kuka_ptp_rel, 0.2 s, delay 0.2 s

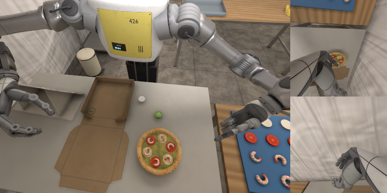R joints 53 78 -38 122 -102 37 -96, 553 -120 1257, 7 83 -56, 100 -6 5, 38, tips 14 24 134, 25 78 136, 6 78 135, -11 79 131. L joints -10 55 32 108 -76 86 -41, 456 416 1153, 65 -76 -3, 13 7 99, 53, tips 11 -3 134, 17 -98 136, 6 -47 80, -11 -44 71. Torso joints 812. Base. Camera 641 202 1603, -53 -14 -84, -21 98 -3

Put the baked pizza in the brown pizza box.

R: PTP_REL {A1 -0.07, A2 -0.01, A3 -0.02, A4 0.05, A5 -0.13, A6 -0.04, A7 0.07}
R: GRIP(37.9)
L: PTP_REL {A1 5.01, A2 1.27, A3 -12.27, A4 -5.81, A5 8.77, A6 0.16, A7 17.75}
SET_torso({t1 0.8})
